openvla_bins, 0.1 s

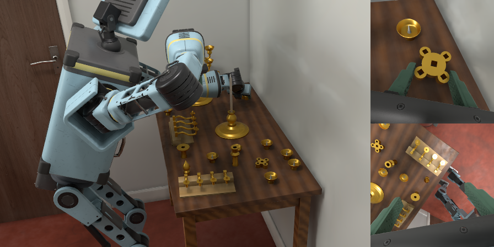R 13 -85 1492, 8 86 50, -59 45 -67, 110. L 292 -140 2220, 31 27 91, 93 12 -35, 58. Base. Camera 1055, -8 -86 -50

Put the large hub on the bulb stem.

128 128 128 128 128 128 255 125 120 116 129 138 133 111 128 128 128
